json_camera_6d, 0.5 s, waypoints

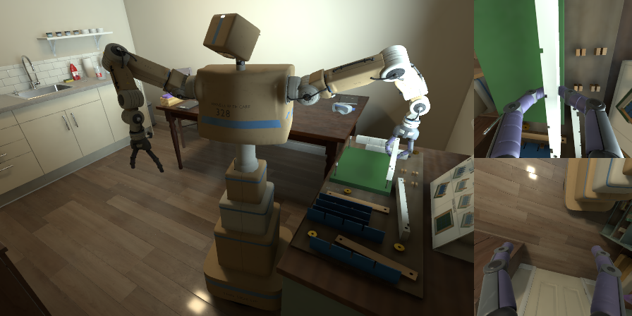R -397 43 1117, 6 87 50, 95 10 -29, 126, tips 0 -74 146, 0 74 147. L 705 -14 1133, -6 82 56, 84 35 -42, 13, tips 0 15 145, 0 -15 145. Base. Camera 713, -6 -87 -49
{"right": {"position": [-0.397, 0.043, 1.117], "rotation": [0.298, -0.489, 0.820, 0.953, 0.099, -0.287], "gripper": 0.126, "thumb": [0.000, -0.074, 0.146], "index": [0.000, 0.074, 0.147]}, "left": {"position": [0.705, -0.014, 1.133], "rotation": [0.539, -0.445, 0.715, 0.840, 0.350, -0.416], "gripper": 0.013, "thumb": [0.000, 0.015, 0.145], "index": [0.000, -0.015, 0.145]}, "base": [0.000, 0.000, 0.000]}

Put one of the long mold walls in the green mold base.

{"right": {"position": [-0.397, 0.042, 1.117], "rotation": [0.299, -0.489, 0.820, 0.952, 0.097, -0.289], "gripper": 0.126, "thumb": [0.000, -0.074, 0.146], "index": [0.000, 0.074, 0.147]}, "left": {"position": [0.707, 0.012, 1.148], "rotation": [0.539, -0.446, 0.715, 0.840, 0.349, -0.416], "gripper": 0.001, "thumb": [0.000, -0.013, 0.130], "index": [0.000, 0.023, 0.121]}, "base": [-0.001, 0.000, 0.000]}
